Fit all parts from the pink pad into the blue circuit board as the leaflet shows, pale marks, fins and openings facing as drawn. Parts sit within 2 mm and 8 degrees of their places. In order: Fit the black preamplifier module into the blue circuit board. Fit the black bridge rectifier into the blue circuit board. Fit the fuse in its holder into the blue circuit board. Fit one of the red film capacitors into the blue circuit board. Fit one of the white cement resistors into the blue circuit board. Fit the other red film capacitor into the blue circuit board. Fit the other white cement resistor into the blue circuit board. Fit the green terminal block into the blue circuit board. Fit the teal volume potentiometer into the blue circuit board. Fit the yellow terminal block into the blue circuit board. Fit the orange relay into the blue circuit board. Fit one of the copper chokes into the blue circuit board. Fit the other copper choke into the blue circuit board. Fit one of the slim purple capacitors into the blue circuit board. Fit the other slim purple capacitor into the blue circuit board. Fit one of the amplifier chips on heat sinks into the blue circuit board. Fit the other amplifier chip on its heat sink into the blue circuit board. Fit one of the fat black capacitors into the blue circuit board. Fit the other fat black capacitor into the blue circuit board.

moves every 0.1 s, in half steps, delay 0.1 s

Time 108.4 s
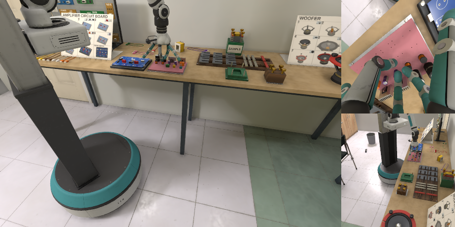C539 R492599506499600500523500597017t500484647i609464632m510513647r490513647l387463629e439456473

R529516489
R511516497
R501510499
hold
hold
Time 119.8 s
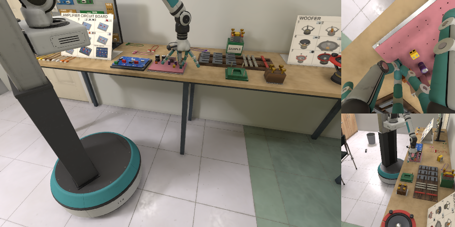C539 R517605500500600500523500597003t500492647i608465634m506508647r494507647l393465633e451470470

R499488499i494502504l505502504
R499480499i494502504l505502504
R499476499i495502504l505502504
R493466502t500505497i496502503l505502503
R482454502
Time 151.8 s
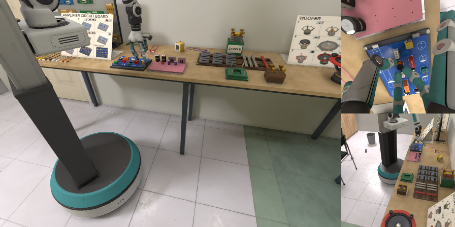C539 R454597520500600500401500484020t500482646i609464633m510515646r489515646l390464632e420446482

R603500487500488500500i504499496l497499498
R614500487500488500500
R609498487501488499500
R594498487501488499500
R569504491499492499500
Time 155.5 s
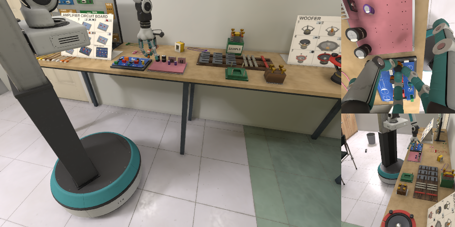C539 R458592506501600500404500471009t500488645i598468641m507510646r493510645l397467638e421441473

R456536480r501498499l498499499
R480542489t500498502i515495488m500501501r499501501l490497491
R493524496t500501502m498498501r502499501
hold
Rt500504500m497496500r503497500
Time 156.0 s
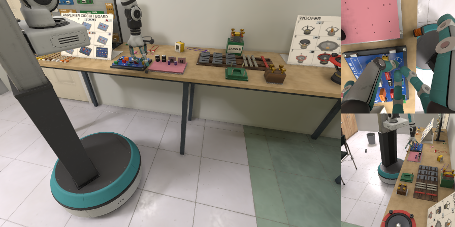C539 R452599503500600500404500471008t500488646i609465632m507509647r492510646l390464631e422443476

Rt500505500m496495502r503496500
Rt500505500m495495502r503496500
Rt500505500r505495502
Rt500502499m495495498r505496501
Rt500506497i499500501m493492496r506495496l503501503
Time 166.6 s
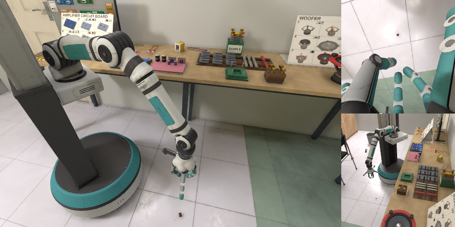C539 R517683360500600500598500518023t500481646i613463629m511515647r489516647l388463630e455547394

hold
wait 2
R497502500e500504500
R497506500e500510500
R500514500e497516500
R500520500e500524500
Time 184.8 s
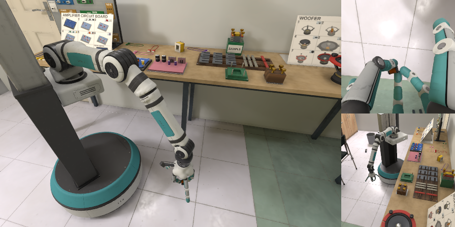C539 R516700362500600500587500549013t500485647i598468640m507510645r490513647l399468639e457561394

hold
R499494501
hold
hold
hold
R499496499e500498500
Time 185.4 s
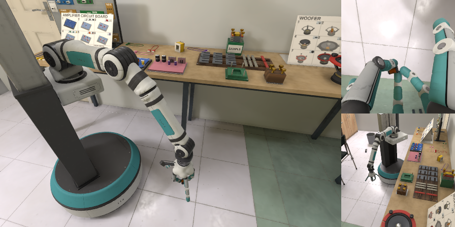C539 R516699362500600500587500549013t500485647i598468640m507510645r490513647l399468639e457560394

R499490499
R500480500e500484500
R499472501e500474503
R500460500r503495498e500464500
R499454501e500456500
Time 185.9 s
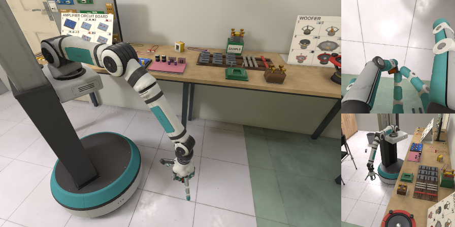C539 R516694362500600500587500549013t500485647i598468640m507510645r490513647l399468639e457554394

R500444500e500448500
R499442501e500446500
R497444500e500448500
R497452500e500456500
R500460500e500462500
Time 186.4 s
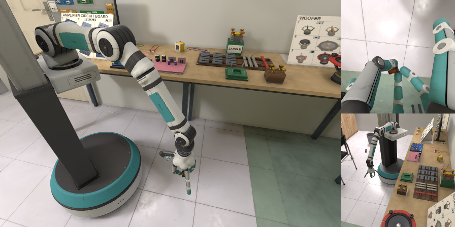C539 R516679362500600500587500549013t500485647i598468640m507510645r491513647l399468639e457540394

R500458500e500462500
R500454500e500458500
R497454500e500456500
R497454500e500456500
R499454501e500456500
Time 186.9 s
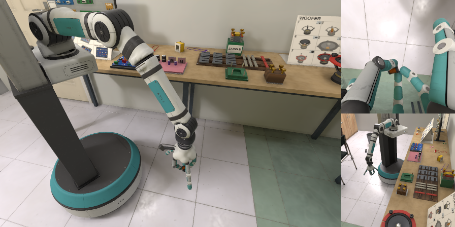C539 R516668362500600500587500549013t500485647i598468640m507510645r491513647l399468639e457529394

R500450500e500454500
R499452501e500456500
R499454501e500458500
R499458501e500460500
R500454500e500458500
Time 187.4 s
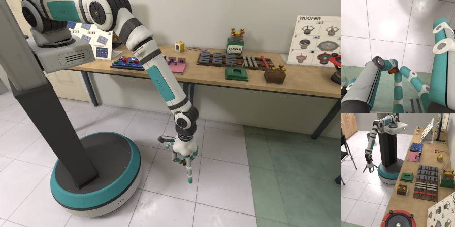C539 R516656362500600500587500549013t500485647i598468640m507510645r491513647l399468639e457517394

R497452500e500456500
R497458500e500462500
R497464500e500466500
R500462500e500466500
R500464500e500468500
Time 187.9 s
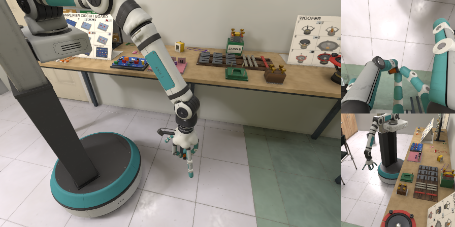C539 R516645362500600500587500549013t500485647i598468640m507510645r491513647l399468639e457506394

R499474501e501476499
R499486501
hold
hold
hold
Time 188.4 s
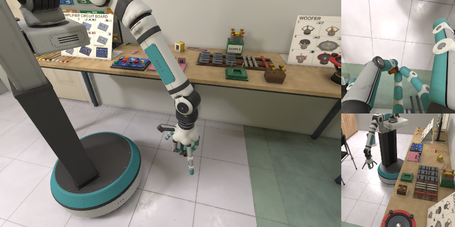C539 R516642362500600500587500549013t500485647i598468640m507510645r491513647l399468639e457503394

hold
hold
R499486513500504500500
R499472527500512500500
R503452552499522499500
R504438575500532500500
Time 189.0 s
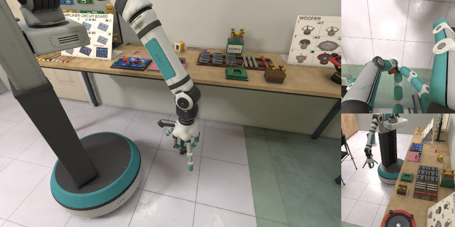C539 R517637368501600499591500541013t500485647i598468640m507510645r491513647l399468639e458496397

R504422595500540500500
R504414606500546500500
R505408612501548501500
R505406612503548500500
R506408610503548500500
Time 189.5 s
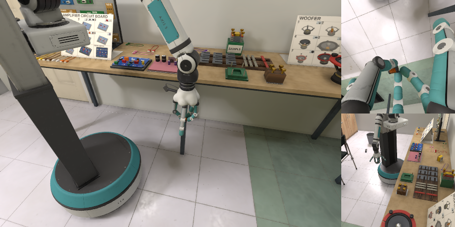C539 R518615396501600499600499500013t500485647i598468640m507510645r491513647l399468639e457472414

R506412610501548501500
R505424612501548501500
R505438612501548501500
R506460610500548500500
R506476610501550499500
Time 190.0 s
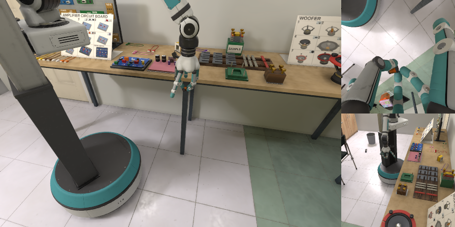C539 R520597429500600499588499453013t500485647i598468640m507510645r491513647l399468639e452459431

R506488610501550499500
R506494610503548500500
R506500610501548501500
R506500610500548500500
R503500610501548499500
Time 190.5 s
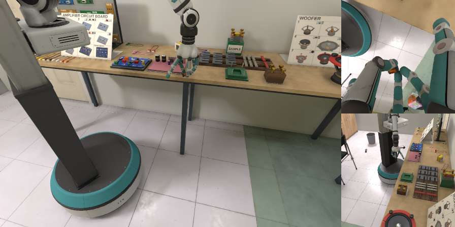C539 R522596459500600499558499419013t500485647i598468640m507510645r491513647l399468639e452460447

R504500609501548499500
R506506610501550499500
R506514607501548499500
R504522598503544500500
R504524583503538500500
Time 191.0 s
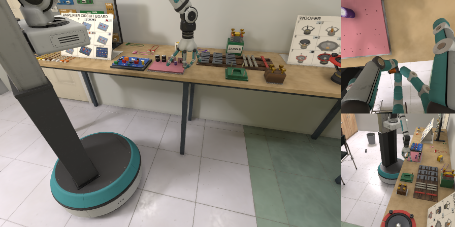C539 R524599485500600499523499403013t500485647i598468640m507510645r491513647l399468639e453467461

R503522558500526500500
R501520534500516500500
R499516516501508499500
R499512504t500503498r503495496
hold
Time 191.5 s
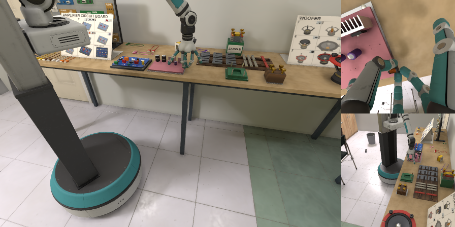C539 R524605494500600499508499400013t500485647i598468640m507510645r491513647l399468639e454473467

hold
hold
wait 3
R497498497
Rt500504498r501495498
hold
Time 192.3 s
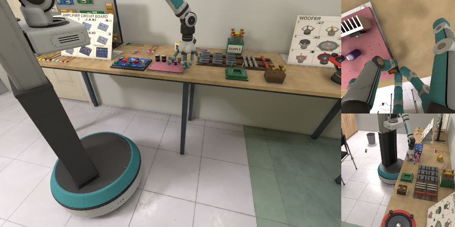C539 R524605494501600500508500400013t500485646i598468640m507510645r491513646l399468639e454473466

hold
R497502497
R496506499
R496508499
R497508500
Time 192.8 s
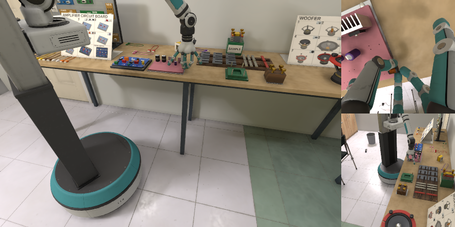C539 R524606494500600500508500400013t500485646i598468640m507510645r491513646l399468639e455473466

R497506500
R497506500
hold
Rt500503499r502497499
Rt500501500r501499500
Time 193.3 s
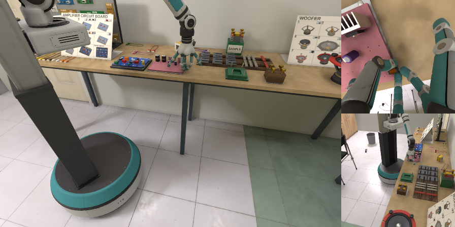C539 R524608494500600500508500400013t500485646i598468640m507510645r491513646l399468639e455474467

Rt500499500r500500499
R499500499m501501500r499500499
R499502499
R499502499r499500500
Ri515495489m501502502l488496490
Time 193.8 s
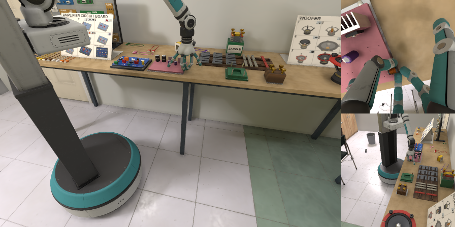C539 R524608494501600500508500400015t500484646i598468640m508510644r490514646l399468639e455475467

Rt500502499i514496489m501502501r501499499
Rt500504498i507498495m499500500r502497498l494498495
Ri496501503m499499499l503501502
Ri494502505l506502505
R500494497i494502505r501497499l506502505
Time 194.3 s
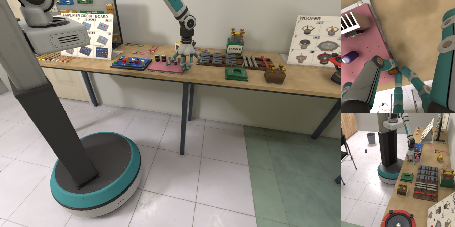C539 R524608494500600500508500400014t500485645i607465634m508511645r491514646l393465634e455475467

R503488497i494502504l506502505
R501484499i495502504
R500484500
R499488499i497501502l501500500
Rt500502499i499500500l499499499
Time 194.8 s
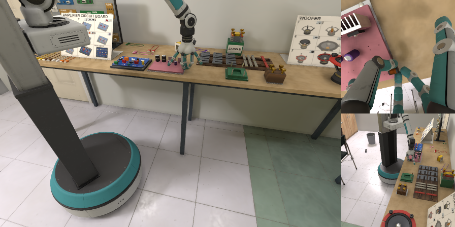C539 R524606494501600500508500400014t500485645i600468640m508511645r490514646l399467639e455473466

Rl500500499
Ri499500500l502501501
hold
Rl503501502
hold
R507498498
R515498495
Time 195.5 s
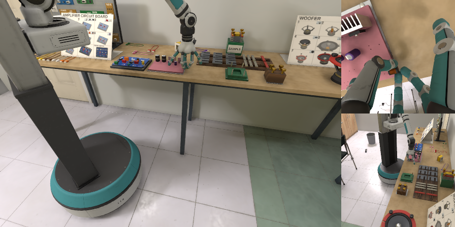C539 R524605494501600500508500400014t500485645i598468640m508511645r490514646l402468641e455473466

R520498494
R517500494
R510514495
R501528499
R500526500
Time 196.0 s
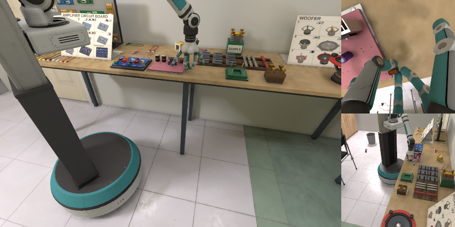C539 R528608493500600500508500400014t500485645i598468640m508511645r490514646l403469641e457478466

R497516500
R494506500
R489502500
R489500500
R492498500
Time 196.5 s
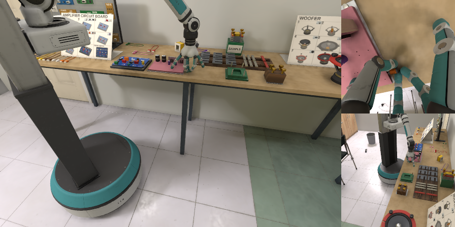C539 R528610493500600500508500400014t500485645i598468640m508511645r490514646l403469641e457479466

R493494502
R493492502
R493490502
R494490500
R494492500
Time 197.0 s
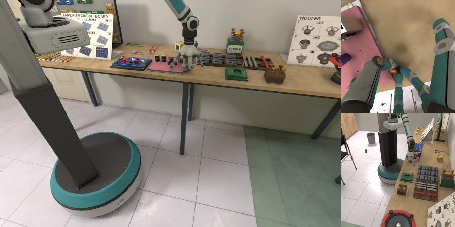C539 R527609493501600500508500400014t500486645i598468640m508511645r491514646l403469641e456477466

R494492500t500501500r501496498
R494492500
R493492499
R493492499t500502499
R492492500t500503499
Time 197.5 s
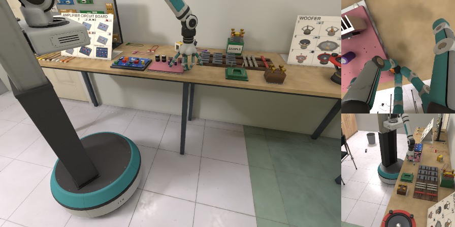C539 R525607493501600500508500400014t500485646i598468640m508511645r491514646l403469641e455475466

R492492500
R493494502
R493494502t500501499i501500500r501497499l498499499
R492494500i502499499l497499498
R489496500t500502499i503499499
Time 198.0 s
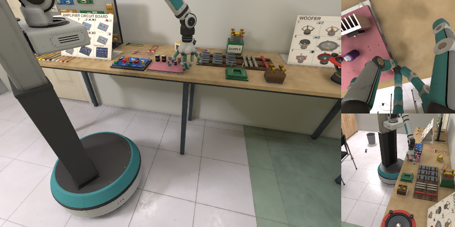C539 R524606494501600500508500400015t500484646i599468640m508511645r491514646l401468640e454473466

R490496502i502499499r501498499l498499498
R492496500
R494496500i502499498
R496490499
R497484500i501500499l499500500
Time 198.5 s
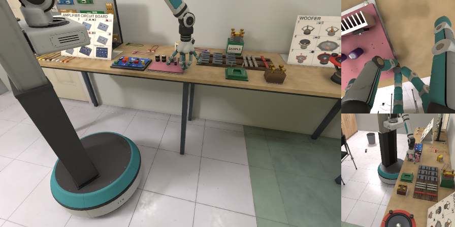C539 R522605494501600500508500400015t500484647i601467639m508511645r491514646l400467638e454471467

R499484499
R500488500
R500492500
hold
hold
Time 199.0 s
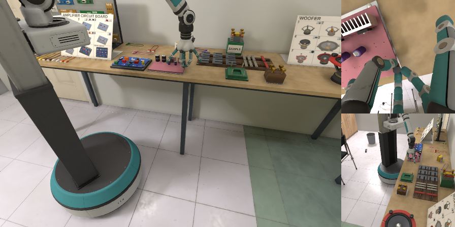C539 R522603494501600500508500400015t500484647i602467638m508511645r491514646l399467638e453470466

hold
R503498497
R507498496
R507498496
R507498496
R506504497
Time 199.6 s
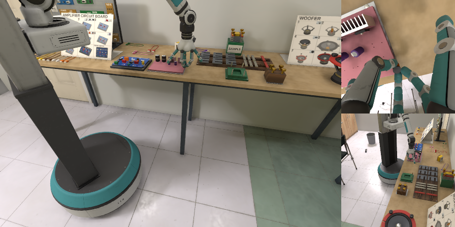C539 R524603494500600500508500400015t500484647i602467638m508511645r491514646l399467638e454471466

R501510499
R499512499
R497512500
R494506500
R489500500m499499500r500499500
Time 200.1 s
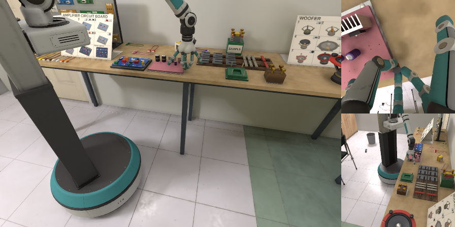C539 R524606494500600500508500400015t500484646i602467638m508511645r491513646l399467638e454473466

R486498500
R487496502
R493490502
R497484500
R499484499
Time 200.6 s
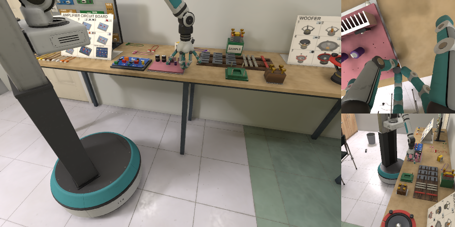C539 R522604494501600500508500400015t500485646i602467638m508511646r490514646l399467638e453471467

R499486499t500503499m499498499r501498499
hold
hold
hold
R504498498
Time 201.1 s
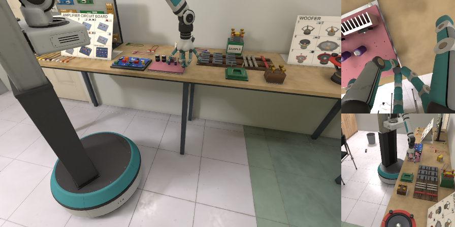C539 R522603494501600500508500400015t500485647i602467638m508511646r490514646l399467638e453470466

R507498498
R508498497
R507498496
R504504496
R501510499
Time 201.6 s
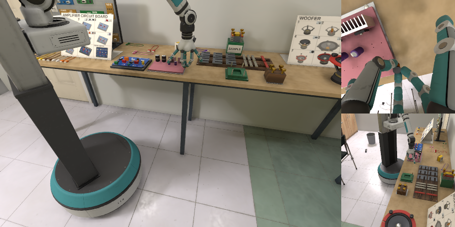C539 R524603494500600500508500400015t500485647i602467638m508511646r490514646l399467638e454471466

R499512499
R497512500
R493506499
R490500502
R487498502
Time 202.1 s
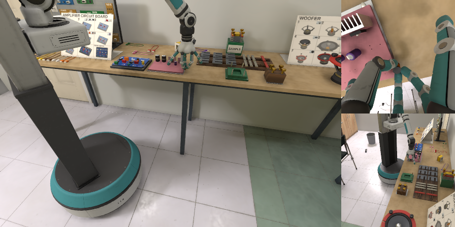C539 R523605494500600500508500400014t500485647i602467638m508511646r490514646l399467638e454472467

R490496502
R494490500
R497484500
R499484499
R499486499
